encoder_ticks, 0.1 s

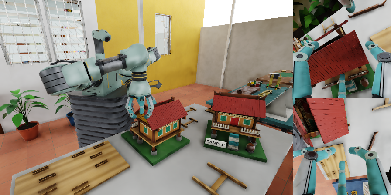R joints 117 65 -99 105 -120 127 -105, 432 -381 261, 0 1 -100, 19 -98 -1, 40, tips 0 -28 146, 24 14 147, -25 14 146. L joints 111 -13 -101 111 -148 84 -14, 402 -240 219, 57 -42 -70, -60 -80 -1, 129, tips 0 73 147, 62 -36 147, -63 -36 147. Torso joints 315. Base. Camera 612 -908 530, -26 91 -33, 96 27 -2
3376,2787,921,3247,684,3488,856,40,0,-28,146,24,14,147,-25,14,146,3313,1898,904,3315,362,3002,1894,129,0,73,147,62,-36,147,-63,-36,147,315,0,0,2048

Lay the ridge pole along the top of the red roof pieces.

3373,2789,922,3246,683,3486,864,41,0,-28,147,25,14,147,-25,14,147,3318,1900,908,3322,364,3006,1895,129,0,73,146,62,-37,147,-63,-36,147,315,0,0,2048
